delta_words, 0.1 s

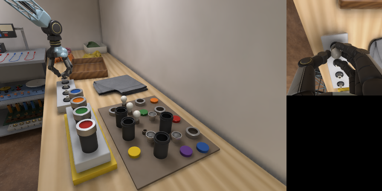R -520 367 992, 0 100 1, 97 0 26, 29, tips 0 -21 175, 30 11 174, 0 31 179, -30 11 174. Camera 1279, 1 46 89, 100 -2 0

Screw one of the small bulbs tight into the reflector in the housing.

R right 2 cw 25 close 15t500516494i500498501m500484496r500498501
